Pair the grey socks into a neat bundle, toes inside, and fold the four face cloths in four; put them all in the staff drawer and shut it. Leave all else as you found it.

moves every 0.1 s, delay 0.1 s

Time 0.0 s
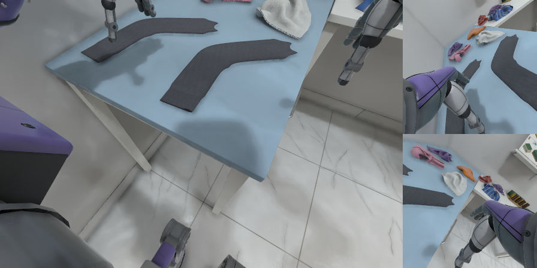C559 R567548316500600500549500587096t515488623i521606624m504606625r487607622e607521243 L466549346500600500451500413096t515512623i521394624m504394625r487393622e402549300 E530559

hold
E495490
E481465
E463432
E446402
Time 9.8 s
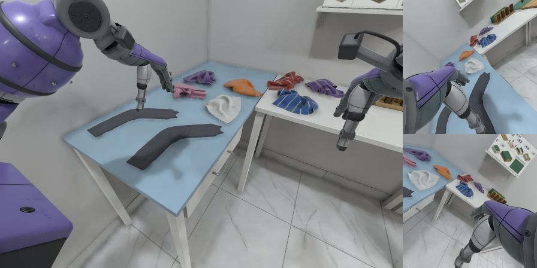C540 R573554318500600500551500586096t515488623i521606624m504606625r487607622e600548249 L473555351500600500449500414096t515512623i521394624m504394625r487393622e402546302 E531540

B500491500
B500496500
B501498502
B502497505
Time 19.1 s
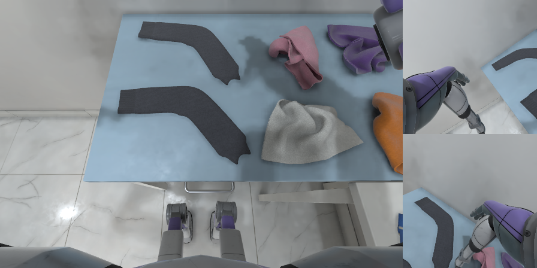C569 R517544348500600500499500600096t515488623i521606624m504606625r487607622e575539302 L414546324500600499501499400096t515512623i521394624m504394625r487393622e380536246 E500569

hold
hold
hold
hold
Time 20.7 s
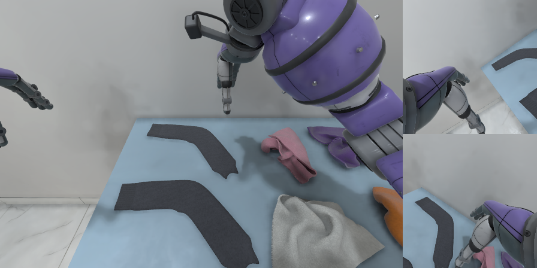C542 R516553342500600500499500600096t515488623i521606624m504606625r487607622e575547297 L414555317500600500502500400096t515512623i521394624m504394625r487393622e380545238 E500542

hold
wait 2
R500503500500499500500t500501501i500499501m500498500r500498500 L503503504t500499500i500501500m500502500r500502500
R501508499500498500500t500507501i500493501m500493500r500493500e508500497 L507507509t500493501i500507501m500507500r500507500
R502513499500497500500t500511501i500488501m500488500r500488500e514498495 L511512515500501500500t500489501i500512501m500512500r500512500
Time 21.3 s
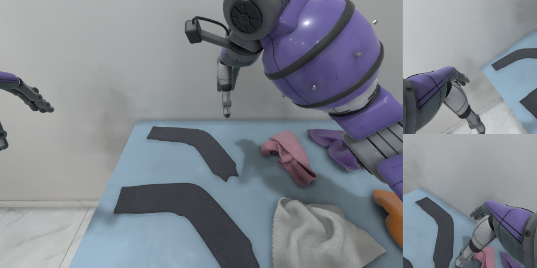C541 R516554342500600500498500600096t515489623i521604625m504605625r487605622e577548296 L415556318500600500502500400096t515511623i521396625m504395625r487395622e381547241 E500541

R502516499500495500500t500514501i500486501m500488500r500488500e517498494 L514516519t500485501i500514501m500512500r500512500
R502520498500494500500t500513500i500488500m500488500r500488500e518501493 L518520523500501500500t500487500i500512500m500512500r500512500
R503522497500493500500t500512500i500489500m500488500r500488500e515507492 L520522525t500488500i500511500m500512500r500512500
R503524498500493500500t500513500i500490500m500488500r500488500e513512491 L521523527501501500500t500487500i500511500m500512500r500512500
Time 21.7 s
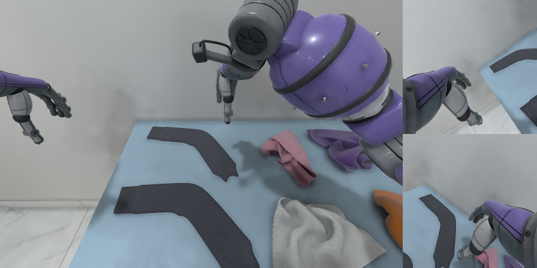C541 R517562341500600500490500600069t515505624i521588626m504590625r488590622e584548293 L421563327500600499500499400068t515495624i521412626m504410625r488410622e386555251 E500541

R503525498500493501500t500512500i500489500m500488500r500488500 L521523528501501500500t500488500i500512500m500512500r500512500
R503523498500494501500t500503500i500499500m500499500r500495500 L520523527500501500500t500497500i500501500m500501500r500505500
R502524497500493500500t501513498i500493499m500497499r500495500 L521523528t501487498i500506499m500503499r500505500
R502524497500493500500t500501500i500496500m500496500 L521523527501502500500t500499500i500503500m500504500r500503500
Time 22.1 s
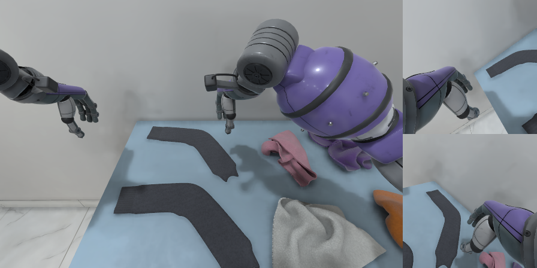C541 R518572340500600501480499598048t515516624i521579626m504580625r488578622e588554289 L430573339500600499499499400048t515484624i521422626m504420625r488422622e394562262 E500541

R503524497499493500500t500502500i500496500m500495500 L521523527t500498500m500505500
R503523498499494500500t499500500i500499500m500500501 L520522527501501500500t499500500i500501500m500500501
R503523498500494500500t501513498i500493499m500498500e506515490 L520523527t501487498i500507499m500502500
R503524498500493500500t500499500i500501500m500499500 L521524527501501500500t500501500i500499500m500501500
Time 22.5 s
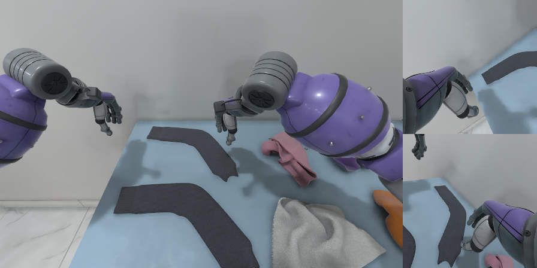C541 R519583339500600500470500595039t515521624i521574625m504576626r488575622e592560285 L439583351500600499497499400039t515479624i521426625m504424626r488425622e403567270 E500541

R502523498500493500500i500502500 L521522526501501500500i500498500
R502524497500493500500 L521523527501501500500
R503524497500493500500 L521523528501501500500i500499500
R503523498500494501500 L520523527501501500500
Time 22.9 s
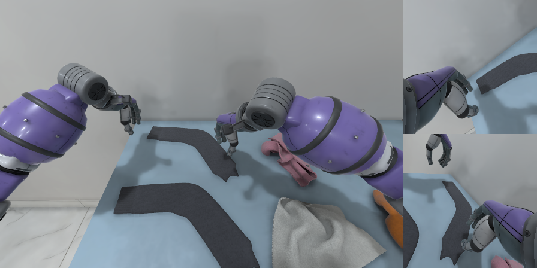C541 R520593338501600500460500592040t515520624i521574625m504575625r488575622e595565281 L448593363500600499495499400040t515480624i521426625m504425625r488425622e414570278 E500541

R503523498500494501500 L520523526500501500500
R503522498500494500500 L518521525501501500500
R502519498500495500500 L516517521501501500500
R501514499500496500500 L511513515
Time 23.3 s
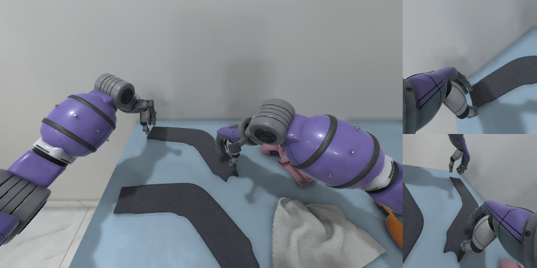C541 R521602337500600500452500588040t515519624i521574625m504575625r488575622e597568277 L456603374500600499493499400040t515481624i521426625m504425625r488425622e425570284 E500541

R501510499500497500500 L508509511
L504505506
hold
hold
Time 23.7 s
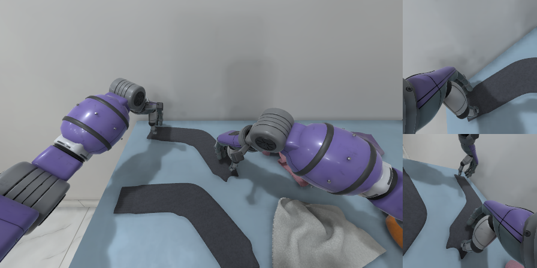C541 R522606336500600500449500586040t515519624i521574625m504575625r488575622e597569276 L459606378500600500493500400040t515481624i521426625m504425625r488425622e428570286 E500541

R500500500
L500501500
L500503500
L500505500
L500506500
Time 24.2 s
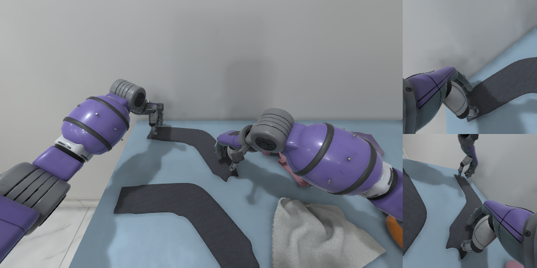C541 R522606337500600500449500586040t515519624i521574625m504575625r488575622e597569276 L459607378500600500493500400040t515481624i521426625m504425625r488425622e428570286 E500541

L500506500
L500506500
L500505500
L500506500
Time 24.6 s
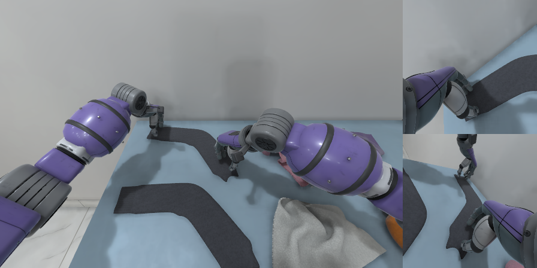C541 R522606337500600500449500586040t515519624i521574625m504575625r488575622e597569276 L459609378500600500493500400040t515481624i521426625m504425625r488425622e429571285 E500541

L500506500
L500506500
L500505500
L500505500
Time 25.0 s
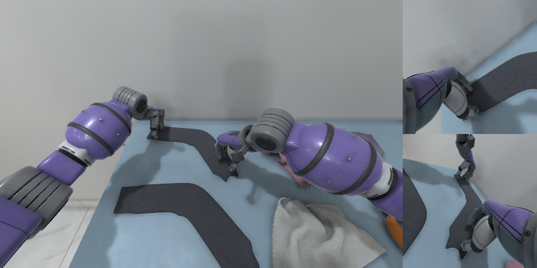C541 R522606337500600500449500586040t515519624i521574625m504575625r488575622e597569276 L459612378500600500493500400040t515481624i521426625m504425625r488425622e429572285 E500541

L500506500
L500506500
L500500500
hold
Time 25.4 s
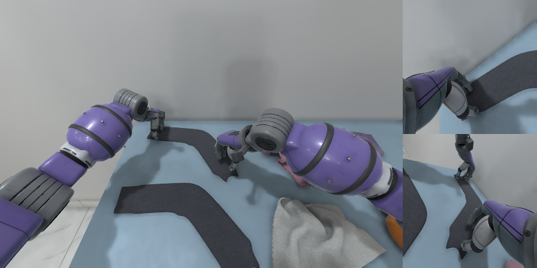C541 R522606337500600500449500586040t515519624i521574625m504575625r488575622e597569276 L459613379500600500493500400040t515481624i521426625m504426625r488425622e429573285 E500541

hold
hold
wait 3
R500502500
R500504500
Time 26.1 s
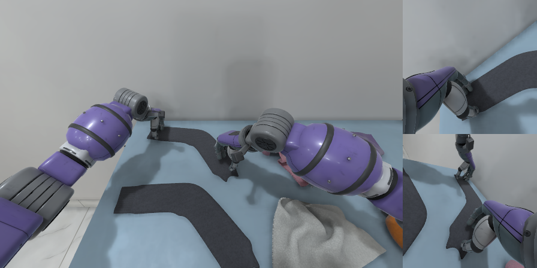C541 R522606337500600500449500586040t515519624i521574625m504575625r488575622e597569276 L459613378500600500493500400040t515481624i521426625m504426625r488425622e429572285 E500541

R500506500
R500506500
R500506500
R500506500
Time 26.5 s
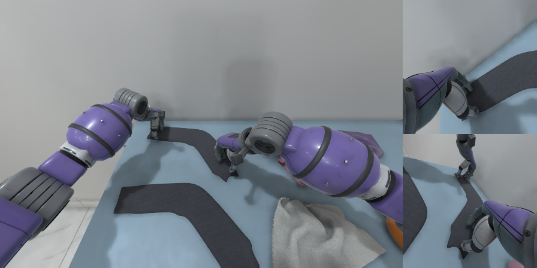C541 R522609337500600500449500586040t515519624i521574625m504575625r488575622e597570275 L459613378500600500493500400040t515481624i521426625m504426625r488425622e429572285 E500541

R500506500
R500506500
R500506500 Li500499501
R500506500
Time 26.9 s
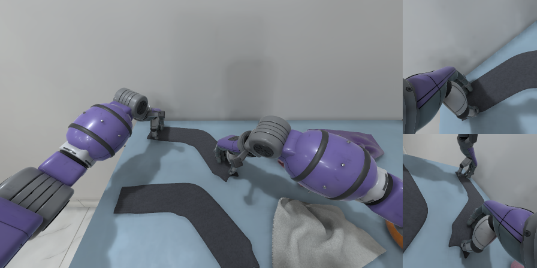C541 R522611337500600500449500586040t515519624i521574625m504575625r488575622e597571275 L459613378500600500493500400040t515481624i521426625m504426625r488425622e429572285 E500541

R500506500
R500506500 L499501499
R500506500
R500500500 L500500501
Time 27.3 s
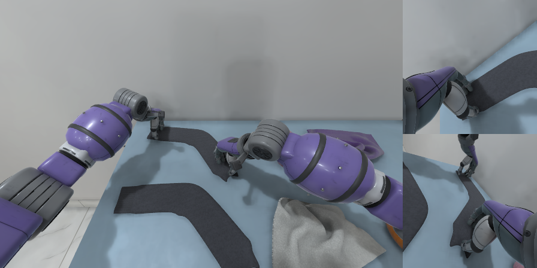C541 R522613337500600501449499586040t515519624i521574625m504574625r488575622e597572275 L459613378500600500493500400041t515481624i521425626m504425625r488425622e429573285 E500541

Li500500499
hold
Li500500499
hold
hold
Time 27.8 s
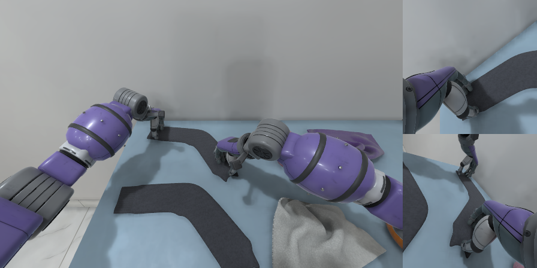C541 R522612337500600500449500586040t515519624i521574625m504574625r488575622e597572275 L459612378500600500493500400040t515481624i521426625m504426625r488425622e429572285 E500541

Rt500505500i500496500m500495500r500495500 Lt500496500i500504500m500505500r500505500
R500501500 L500502500
R500502500i500496500m500495500r500495500 L500503500t500496500m500505500r500505500
Rt500503500i500496500m500495500r500495500 L500504500t500497500i500504500m500505500r500505500
R500503499t500503500i500496500m500495500r500495500 Lt500497500m500505500r500505500
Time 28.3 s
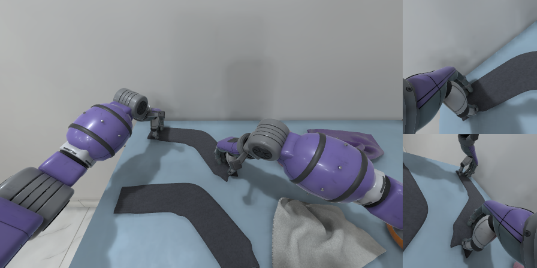C541 R522612337500600500449500586030t515524624i521569625m504569625r488569622e597572275 L459613379500600500493500400031t515477624i521430625m504431625r488431622e430573285 E500541

Rt500503500i500496500m500495500r500495500 Lt500497500i500503500r500505500
R501503500t500503500i500496500m500495500r500495500 L500504499t500496500i500503500m500504500r500505500
R501503500t500504500i500497500m500496500r500495500 Lm500504500r500505500
Ri500497500m500496500r500495500 Lt500496500i500503500m500504500r500505500
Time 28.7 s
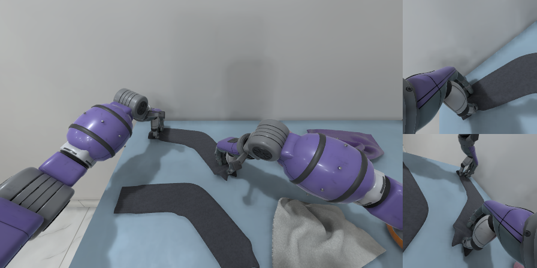C541 R521613337500600500449500586022t515527624i521564625m504563625r488563622e597572275 L459613379500600501493501400023t515474624i521435625m504437625r488438622e430573285 E500541

Rt500504500i500497500m500496500r500495500 Lt500496500m500504500r500505500
Rt500504500i500497500m500496500r500495500 L500505500t500496500i500503500m500504500r500505500
Rt500504500i500497500m500496500r500494500 Lt500496500i500502501m500504501r500505500
Rt500504500i500497500m500496500r500494500 L499504500t500495500i500502501m500504501r500505500
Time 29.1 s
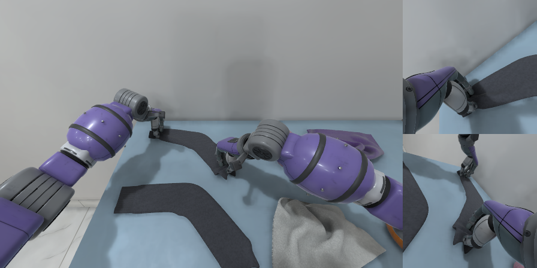C541 R522613337500600500449500586013t515531624i521560625m504559625r488556622e597572275 L459613379500600500493500400015t515470624i521438625m504442625r488444622e430573285 E500541

Rt500504500m500496500r500494500 Lt500495500i500503500m500504500r500505500
Rt500504500i500497500m500496500r500494500 Lt500495500i500505500m500505500r500506500
R500504500t500504500i500497501m500496500r500494499 Lt499495500m500505500r500506500
Rt500505500m500496500 Lt499495500i500504500m500504500
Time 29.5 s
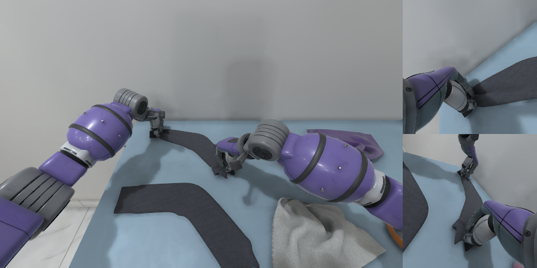C541 R521613337500600500449500586005t515536624i520556625m504555625r487549622e597572275 L459613379500600501493501400005t516465625i521443625m504447625r487451622e430573285 E500541

R501503500t500505500i501497500m500496500 Lt499494500i500505500m500505500
Rt500505500i501495500m500495500 Lt500493499m500505500
Rt500506500m500495500 Lt500492499i500505500m500505500
Rt499507500i500495500m500499500 Lt500497499i500506499m500501499
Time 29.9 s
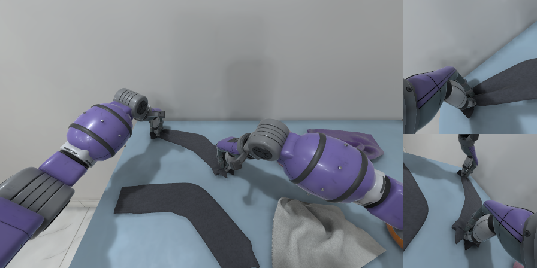C541 R521612337500600500449500586000t516538625i522553626m504552626r487547621e597572275 L459613379500600501493501400001t515464626i521446626m504450626r488453622e430572285 E500541

Rt500504499i500495499m500499499 L500504499i500507499
Rt501516495i499491497m500495498 Lt500490497i500505498m500503498
R501503500t502527488i498484493m501490496 Lt502477492i499511495m500507497
Rt504537481i497479490m501488494 L499504500t503466485i498516492m501511495
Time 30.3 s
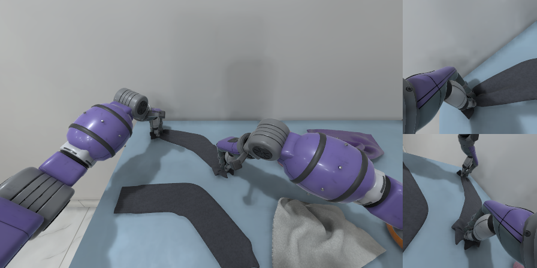C541 R522612337500600500449500586000t515539626i523551626m504551626r487547621e597572275 L459613379500600500493500400000t515464626i521450626m504451625r488453622e430573285 E500541

Lt504461482i498518491m501511495
R500503500i495482491 Li497518491m501511495
Lt504461481
Li496521490
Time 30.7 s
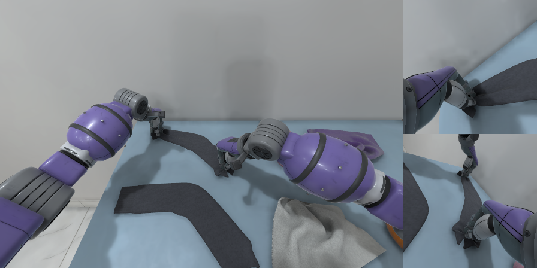C541 R521612337500600500449500586000t514541625i522550626m504550626r487547621e597572275 L459613379500600500493500400000t516462625i523448626m507453625r488453622e430572285 E500541

Lt503462482
R501504500 L500505500
hold
R501503500
L499504500
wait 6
R500504500
hold
hold
R501500499 L499501499
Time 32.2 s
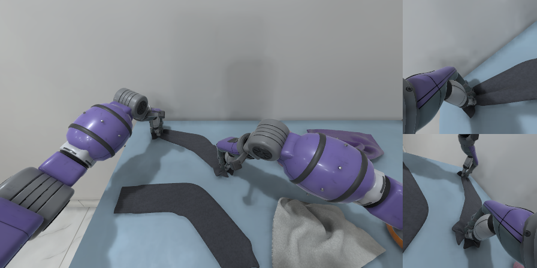C541 R521612337500600500449500586000t514541625i522550626m504550626r487547621e597572275 L459613379500600500493500400000t517461626i522447626m507453626r488453622e430573285 E500541

R501495498 L499496497
R500489496 L499489494
R500483494500499500500 L499483492
R500480491 L499480489500499500500
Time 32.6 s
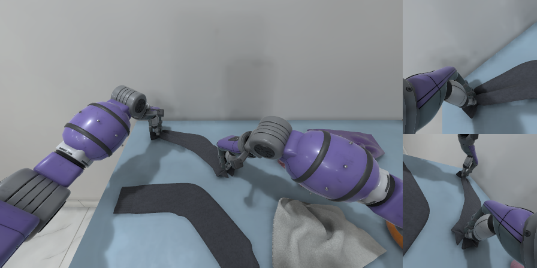C541 R522608335500600500449500586000t514542625i522550625m504550626r487547621e598571275 L459608376500600500493500400000t517461626i522447627m508453626r488453622e427572284 E500541

R500479489t505533483 L499479488
R500480488500499500500 L498481486
R501483488 L498483485499499500500
R501485486499499500500 L498485482
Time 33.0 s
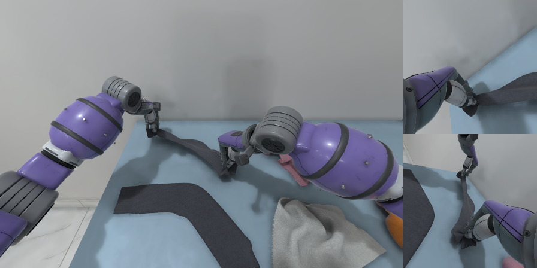C541 R522600330500600500448500585000t514542625i522550625m504551626r487547621e600568275 L458600370500600500495500400000t517461626i522447627m508453626r488453622e423572282 E500541

R500487484499498500500 L499487481500499500500
R500488483 L498488479500499501500
R500489481500499500500 L498489477499498500500
R500490480500498500500 L498490477
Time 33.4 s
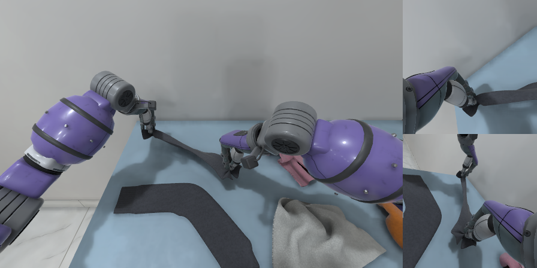C541 R522594322500600500446500584000t514542625i522550625m504551626r487547621e602566273 L458594361500600500497500400000t517461626i522447627m508453626r488453622e418573278 E500541

R500491479 L498491475499499500500
R500492479500499500500 L498492474500499500500
R500494478500498500500e507495496 L497494475500498500500e486500489
R500497479e507495496 L498497476499498500500
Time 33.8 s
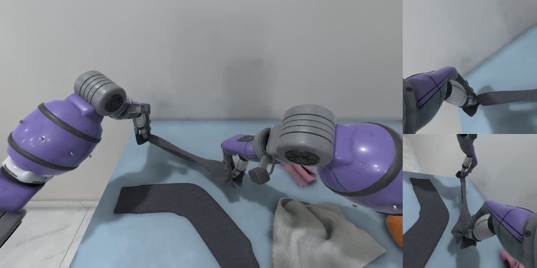C541 R522591313500600500444500583000t514542625i522550625m504551626r487547621e605564271 L457591350500600501499501400000t517461626i522447626m508453626r488453622e412574273 E500541

R500499480499498500500e505498495 L498499476499498500500
R500500480499498500500 L498500476
R501500479500498500500 L498500476499498500500
R501501480499498499500 L498501475499498500500
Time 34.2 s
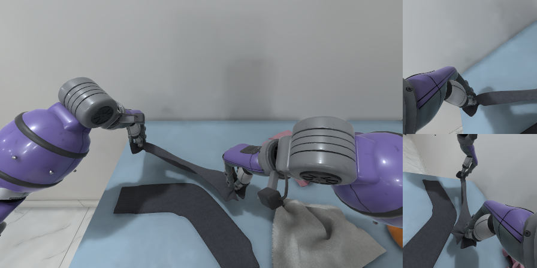C541 R522590304500600500441500581000t514542625i522550625m504551626r487547621e608564269 L456591339500600500502500400000t517461626i522447626m508453626r488453622e407575268 E500541

R500500488 L498501477500498500500
R499500496 L499501486
hold
L500500500
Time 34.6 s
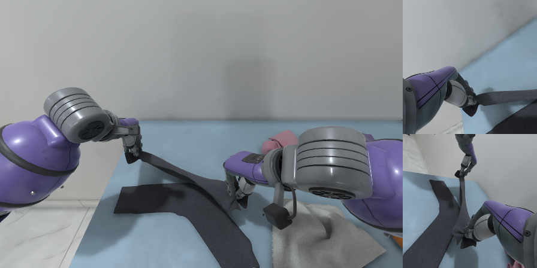C541 R522590301501600499441501580000t514542625i522550625m504551626r487547621e608564268 L456591333500600500503500400000t517461626i522447626m508453626r488453622e405576264 E500541

L500500500
hold
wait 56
R500500501 L500500501 B499500500
R500500503 L500500503 B498500500
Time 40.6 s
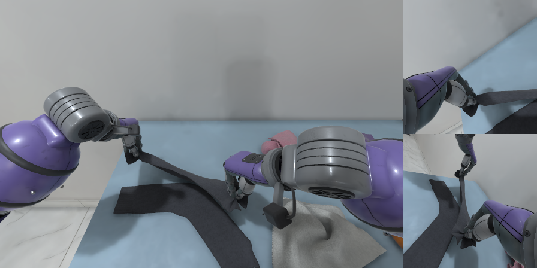C541 R522591301501600499441501580000t514542625i522550625m504551626r487547621e608564268 L456591333500600500503500400000t517461626i522447626m508453626r488453622e405576264 E500541

R500500504 L500500504 B496500500
R500500506 L500500506 B494500500
R500500507 L500499508 B492500500
R500500509501500501500 L500499509 B490500500
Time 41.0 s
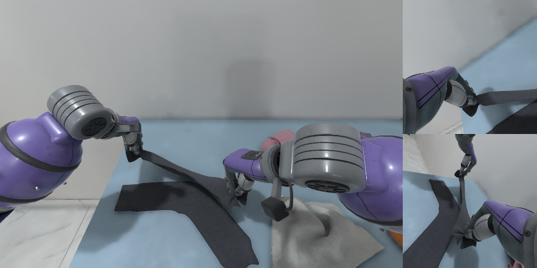C541 R522591303501600499441501580000t514542625i522550625m504551626r487547621e607564269 L456591336500600500503500400000t517461626i522447626m508453626r488453622e406576266 E500541

R500500511 L500500510 B489500500
R500500511 L500500511 B488500500
R500500513 L500500513 B487500500
R500500514 L500500514 B486500499
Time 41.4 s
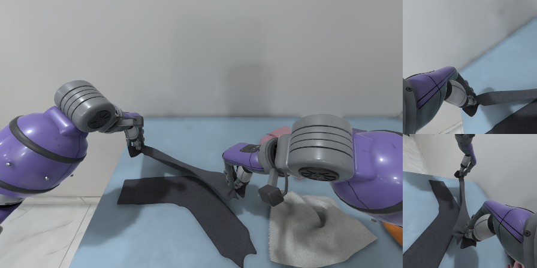C541 R522591309500600499441500581000t514542625i522550625m504551626r487547621e607564270 L456591341500600500503500400000t517461626i522447626m508453626r488453622e408575268 E500541

R500499514 L500500515 B485500499
R500499515 L500500515 B484500500
R500500516 L499499515 B484500500
R500500515 L500500515 B484500500
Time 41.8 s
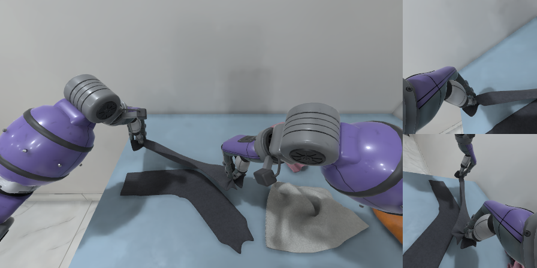C541 R522591315500600499441500580000t514542625i522550625m504551626r487547621e605564272 L455591347500600500503500400000t517461626i522447626m508453626r488453622e411574272 E500541

R500500516 L500500517 B484500500
R500500516 L500500516 B484500500
R500500515 L500500515 B484500500
R500500515 L500500515 B485500500
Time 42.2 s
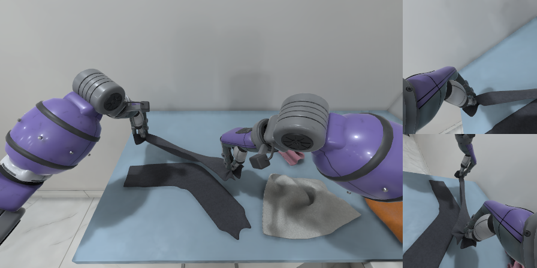C541 R522591322500600499441501580000t514542625i522550625m504551626r487547621e603564274 L455591354500600500503500400000t517461626i522447626m508453626r488453622e414573275 E500541

R501500514 L500500513 B486500500
R500500514 L500500514 B486500499
R500500512 L500500512 B487500499
R500500510e498496504 L500500510 B489500500
